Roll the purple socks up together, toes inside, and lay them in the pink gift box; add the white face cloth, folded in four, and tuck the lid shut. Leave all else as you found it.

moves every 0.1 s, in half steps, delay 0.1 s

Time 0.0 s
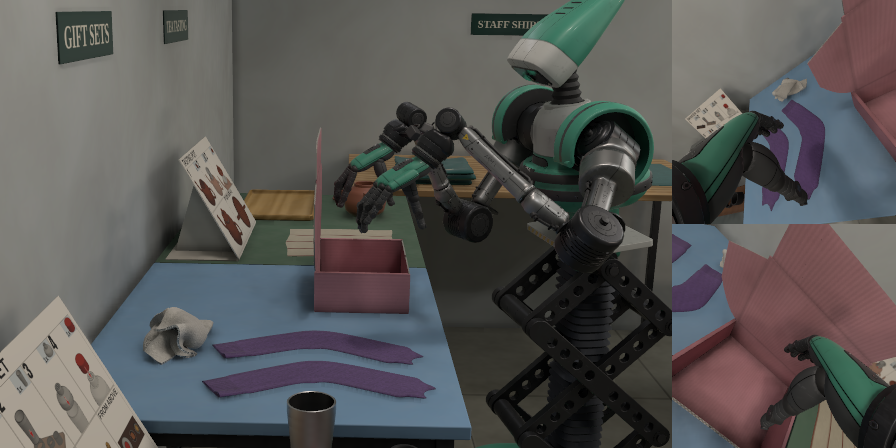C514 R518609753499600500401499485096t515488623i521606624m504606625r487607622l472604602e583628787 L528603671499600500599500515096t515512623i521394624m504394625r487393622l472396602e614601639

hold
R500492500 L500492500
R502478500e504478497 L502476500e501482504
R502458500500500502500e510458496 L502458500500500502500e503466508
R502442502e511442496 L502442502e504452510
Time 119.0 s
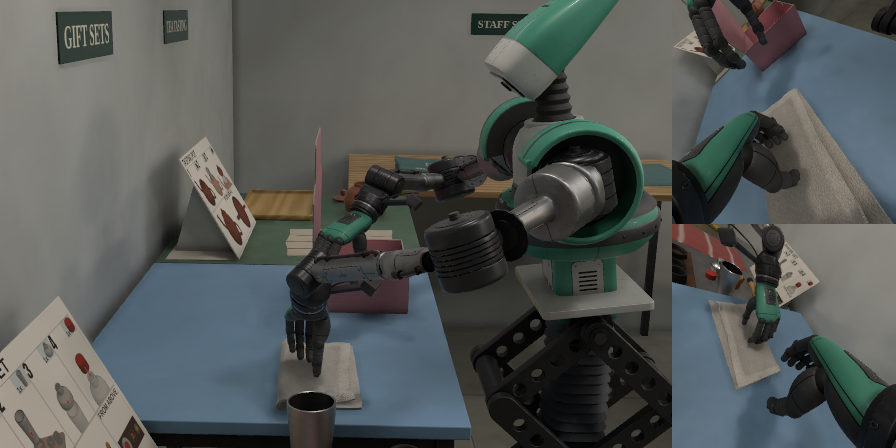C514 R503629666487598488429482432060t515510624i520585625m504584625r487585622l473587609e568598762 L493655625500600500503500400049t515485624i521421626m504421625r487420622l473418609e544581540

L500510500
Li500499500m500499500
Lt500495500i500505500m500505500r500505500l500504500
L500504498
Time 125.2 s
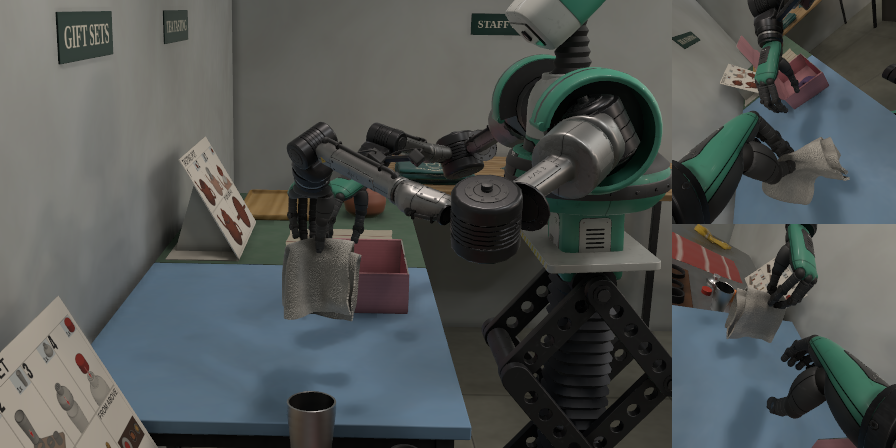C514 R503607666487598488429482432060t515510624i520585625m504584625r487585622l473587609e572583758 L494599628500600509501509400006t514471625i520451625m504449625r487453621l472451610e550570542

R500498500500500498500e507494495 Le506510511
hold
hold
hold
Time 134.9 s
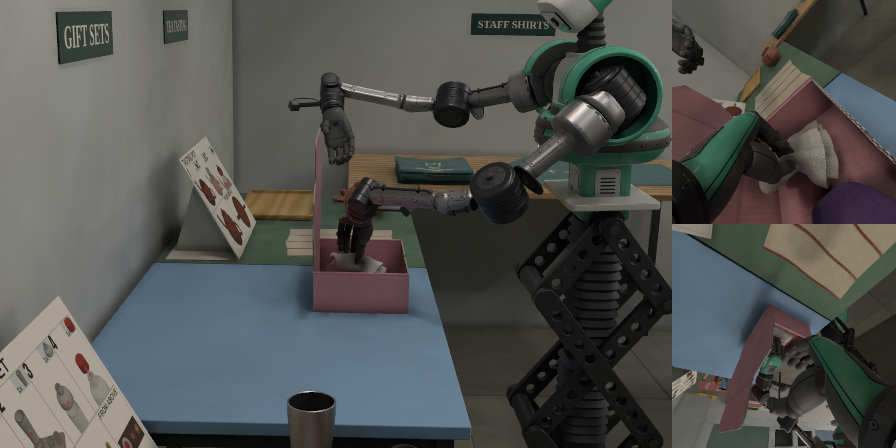C514 R496585804492511401531595508060t515509624i520585625m504584625r487585622l473587609e577562837 L515644762487597519498519402005t514470625i520451625m504449626r487453621l472451610e581589677

R485506470477530449500 L502536453494498513500
R487504472480528453500 L502536455492498514500
R493504483487518470500 L501522471
L502510489
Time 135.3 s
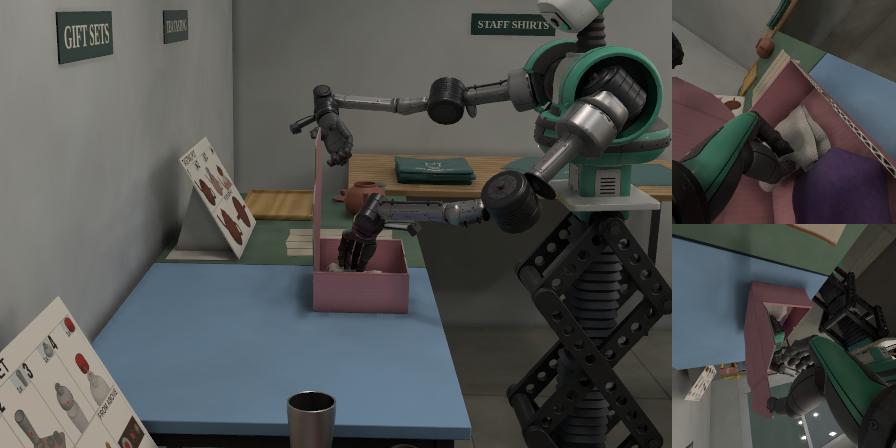C514 R493586799474502403561578485060t515509624i520585625m504584625r487585622l473587609e572559829 L515652753478596515498515401005t514471625i520451625m504449626r487453621l472451610e586592670

hold
hold
hold
hold
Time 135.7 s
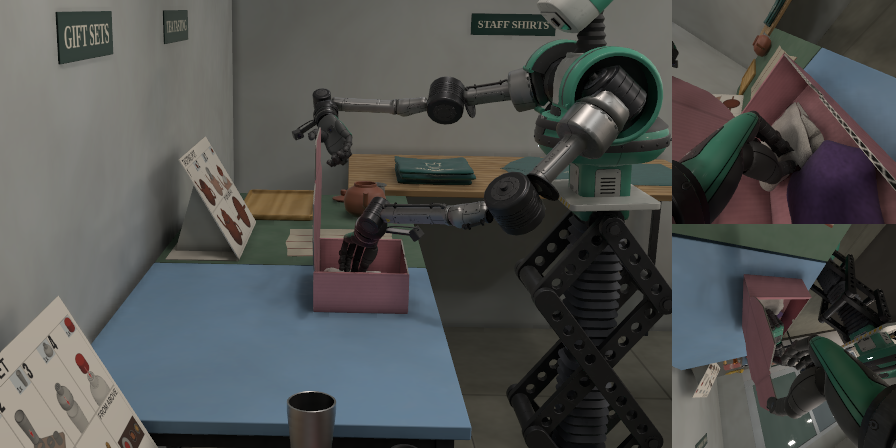C514 R492586798471501404564574481060t515509624i520585625m504584625r487585622l473587609e572559828 L515653751477596514498514401005t514471625i520451625m504449626r487453621l472451610e586592669

R500498498 L500510498
L500516500
hold
hold
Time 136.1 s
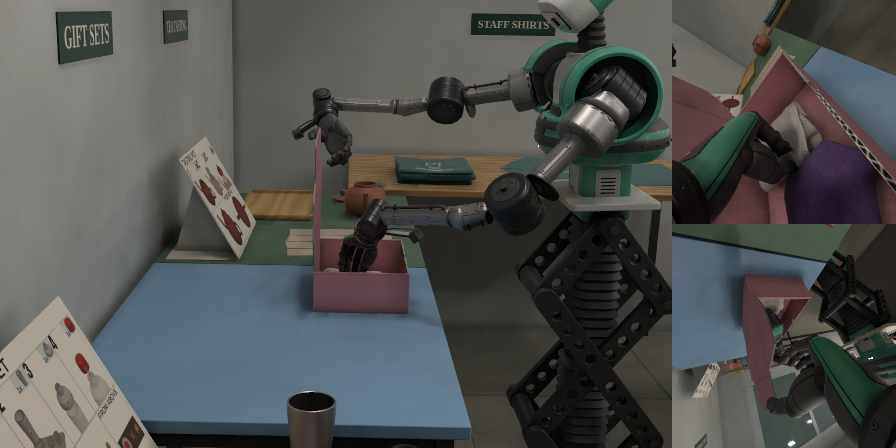C514 R492586798471501404564574481060t515509624i520585625m504584625r487585622l473587609e572559828 L515654752477596514498514401005t514471625i520451625m504449625r487453621l472451610e586592670

L500508498
L500510498
L500510498
L500510498
hold
R498502500500500498500
hold
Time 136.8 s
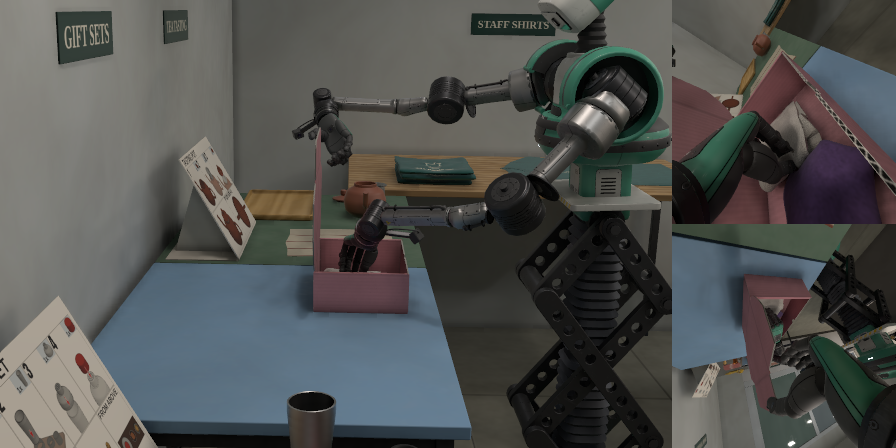C514 R492586798471501404564574481060t515509624i520585625m504584625r487585622l473587609e572559828 L515654752477596514498514401005t514471625i520451625m504449625r487453621l472451610e587593670

hold
R498500500
hold
R497498496t500505500i501495500m500495500r500495500l500496500 L498510498
R496496489
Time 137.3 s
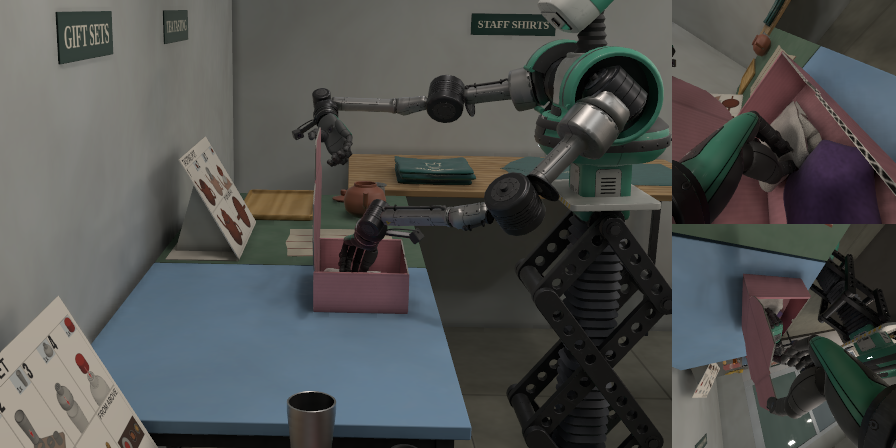C514 R492586798471501404565574481060t515510624i521585625m504584625r487585622l473586609e571558827 L515654752477596514498514401005t514471625i520451625m504449625r487453621l472451610e586593670

R496494476i500495500m500495500r500495500l500496500 L498512498
R495496460t500501500i500499500m500499500r500497500l500497500
R497498450500502500500t500508499i500496499m500498499
R496500442t500501500i500498500m500498500l499500500e511532504
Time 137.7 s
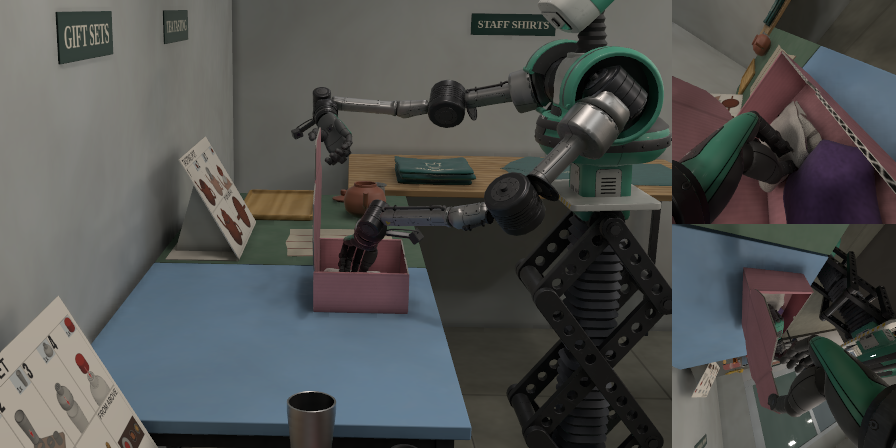C514 R492585792471501404565574481050t515514624i521579625m504579625r488579622l473581609e572561828 L515654752477596514498514401005t514471625i520451625m504449625r487453621l472451610e586593670

R496502444500500502500t500507500i500496500m500497500r500499500l500499500e508524501
R495500448501498506500t500498500i500500501m500499500
R497500458504500513500t500499500
R497498470509500527500i500501500m500501500
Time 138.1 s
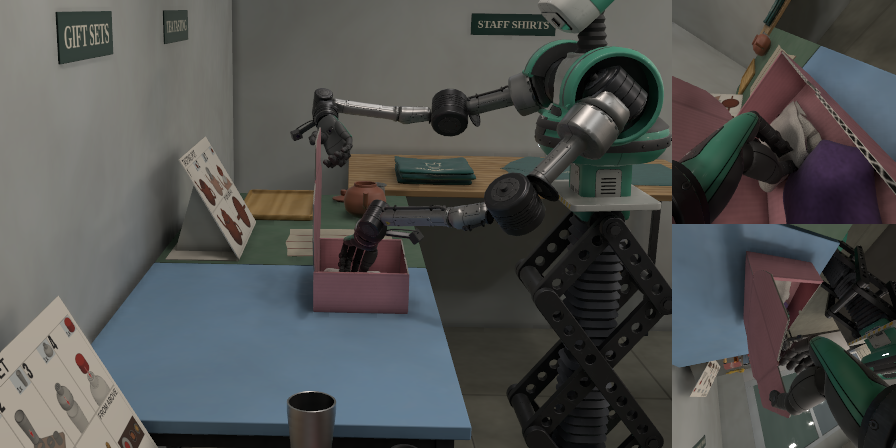C514 R492584781471501404563576482043t515518624i521577626m504576625r488578622l473580609e574567828 L515654752477596514498514401005t514470625i520451625m504449625r487453621l472451610e586593670

R499498484513500538500
R501498494516500544500 L500510498
R504500497516500546500
R508502497516500548500
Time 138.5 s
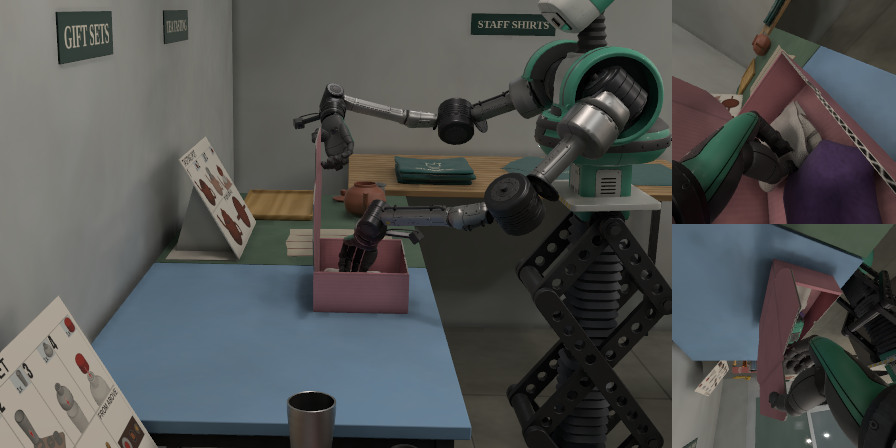C514 R492584778470502405540591489045t515517624i521577625m504577625r488578622l473580609e579573832 L515654752477596514498514401005t514470625i520451625m504449625r487453621l472451610e586593670

R510504496515498550500 L498512498
R511506494515498550500
R509508494516500548500t497500500
R509510494518502548500t495500500
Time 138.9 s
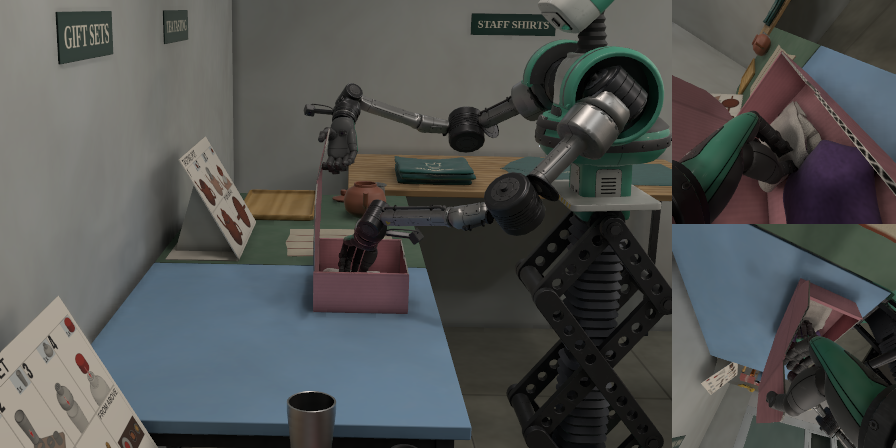C514 R495584777470501405508600499046t519516624i519577625m504577625r488578622l473580609e587579839 L515655752476596514498514401005t514470625i520451625m504449625r487453621l472451610e586593670

R507512495519504550500t493501500 L500512498500500500500
R507512493517504552500t492502500
R507514493517504552500i503503500e548518528
R507514493519504550500t492503499
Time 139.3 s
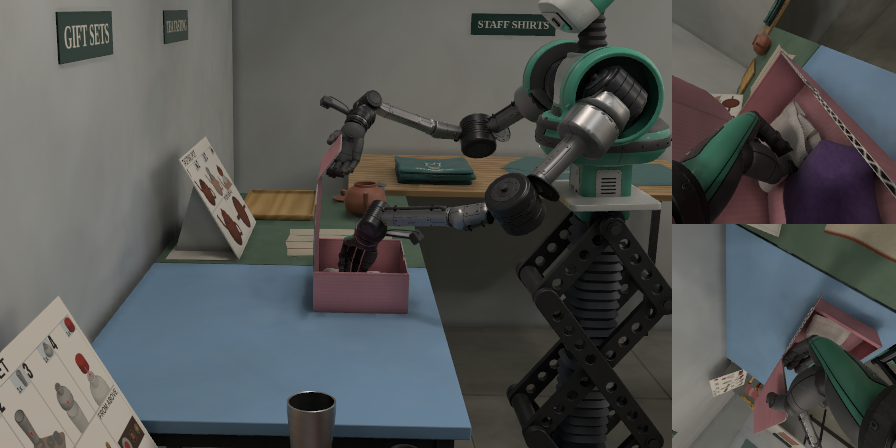C514 R497586777468501405475596510046t517515625i519574625m504577625r488578622l473580609e596584845 L515655752476596514498514401005t514470625i520451625m504449625r487453621l472451610e587593670

R505516495519506550500i503504501
R505516495519506550500t494502499i504505501
R503516495519504550500i504506501
R503516495519504550500
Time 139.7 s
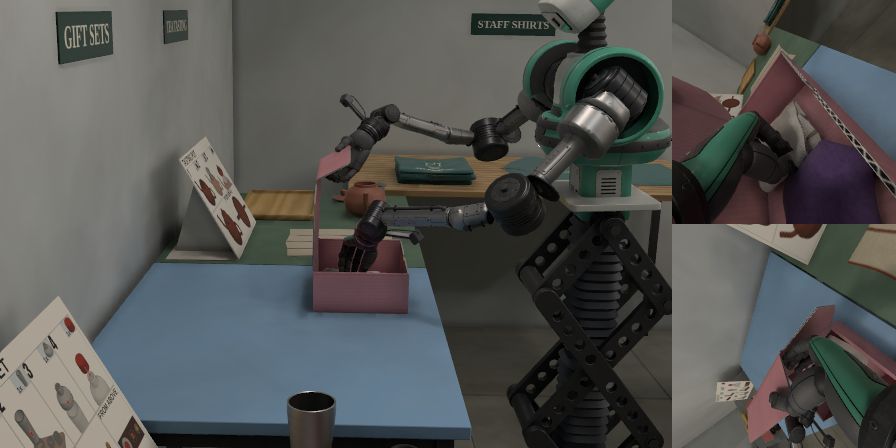C514 R499588776465502406445581522044t515517624i521575625m504577625r488578622l473580609e604587849 L515655752476596514498514401005t514470625i520451625m504449625r487453621l472451610e587593670

R502516498519504550500i502505500
R502516498519504550500
R500518498521504549500t494500500i502504500
R498520498521504549500t494499500i501504500
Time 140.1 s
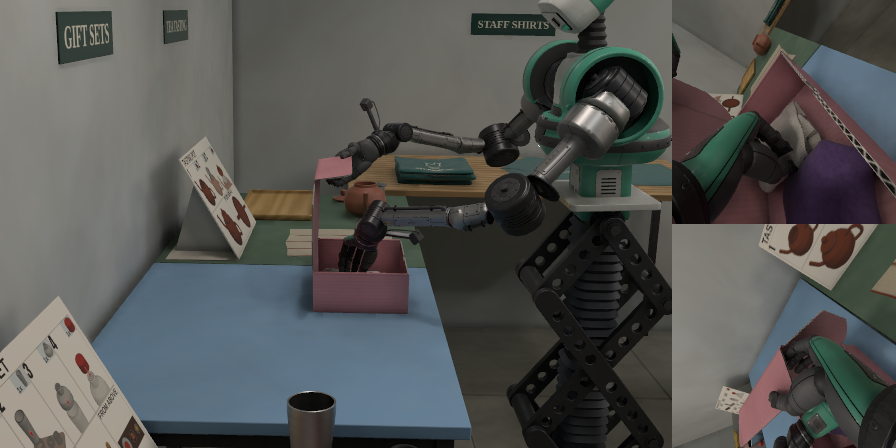C514 R500590775463501407423555532044t515518624i522577625m504577625r488578622l473580609e611591850 L515655752476596514498514401005t514470625i520451625m504449625r487453621l472451610e587593670

R496520499521504549500
R496518499521504549500
R498520498520504547500t494499500
R496520499520504547500
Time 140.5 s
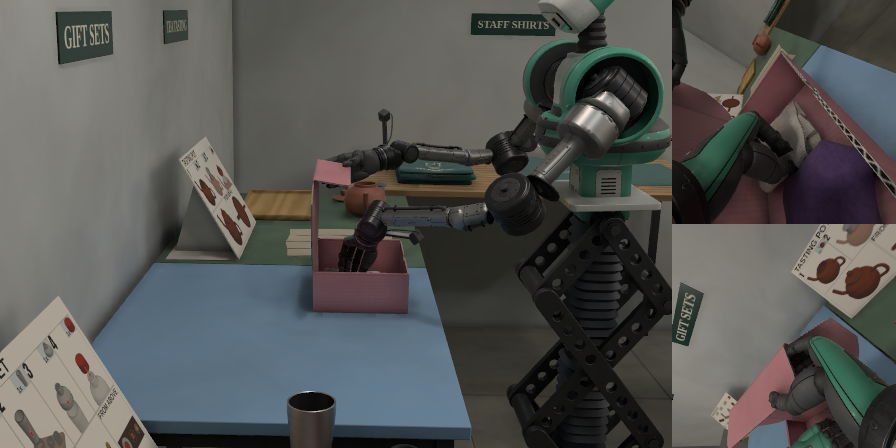C514 R500593775460501408410521539045t515518624i522579625m504576625r488578622l473580609e616596847 L515655752476596514498514401005t514470625i520451625m504449625r487453621l472451610e587593670

R494522499520506547500t494498500i499500501
R492520501522506547500m500503501
R492516501522504547500i500496500m500505501
R490514502523504549500t494498499i501494500m500507501
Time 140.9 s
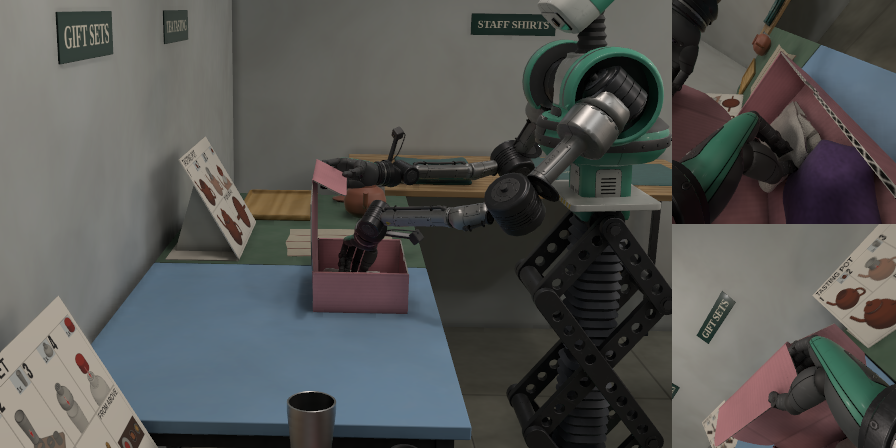C514 R500596774457500410410487543045t516517625i520583626m504572625r488575621l473580609e619601842 L515655752476596514498514401005t514470625i520451625m504449625r487453621l472451610e587593670

R492510501519504541500t492498499i502493500m501509501r500504500
R492504503515502526500t490497499i502492500m501511501r500508501 L502512500
R494498503508502513500t488497499i502491500m500513502r500511501 L504514499
Rt486497499i503490500m500515502r499513501
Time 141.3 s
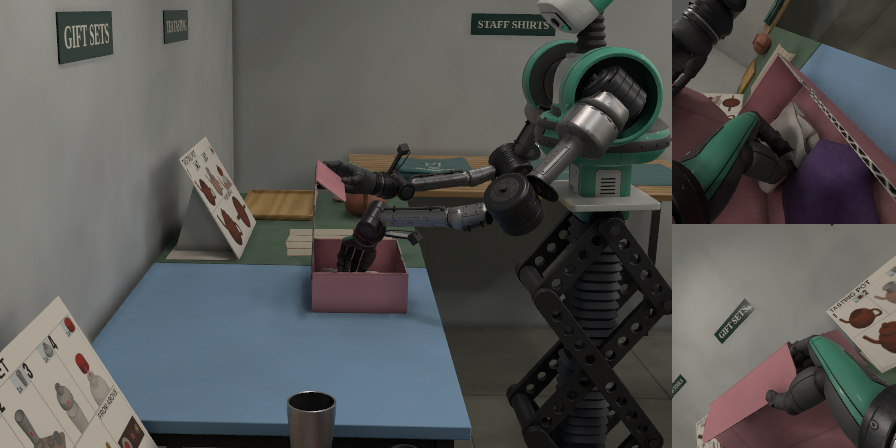C514 R500599774456499410415466541045t520517624i518583625m504570624r488570621l473579609e618603839 L514655752476596514498514401005t514470625i520451625m504449625r487453621l472451610e586593670

Rt486498499i504489500m500516502r499514501
R498500500500500500500t485498499i504487500m500518502r499516501
Rt484497499i504486500m500519502r499517501
Ri504485500m499519502r498517501
